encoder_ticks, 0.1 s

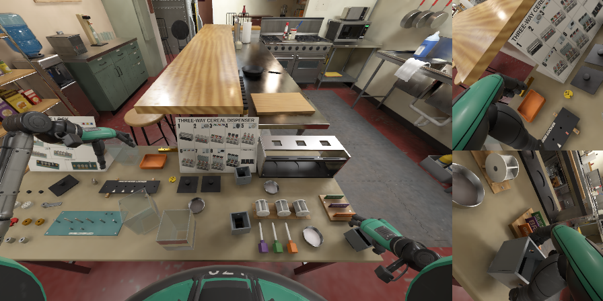R joints -38 15 38 109 51 -45 -59, 248 -505 871, 9 -34 -94, 97 26 0, 76, tips 15 1 125, 24 92 126, 7 92 125, -10 40 65, -21 39 59. L joints 8 42 15 106 59 -85 -23, 454 386 1091, 1 1 -100, -90 43 0, 96, tips 15 12 123, 21 -106 124, 4 -106 125, -13 -107 122, -28 -104 102. Torso joints 422. Base. Head 0 45. Camera 84 0 1484, 70 0 -71, 0 -100 0
1610,2215,2477,3293,2623,1532,1382,76,15,1,125,24,92,126,7,92,125,-10,40,65,-21,39,59,2144,2524,2219,3251,2718,1076,1788,96,15,12,123,21,-106,124,4,-106,125,-13,-107,122,-28,-104,102,422,0,0,2048,2047,2559

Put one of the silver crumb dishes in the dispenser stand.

1594,2222,2503,3354,2619,1484,1426,80,15,-1,125,24,95,126,7,95,125,-10,40,66,-21,39,60,2144,2524,2219,3250,2718,1076,1787,96,15,12,123,21,-106,124,4,-106,125,-13,-107,122,-28,-104,102,422,0,0,2048,2046,2558
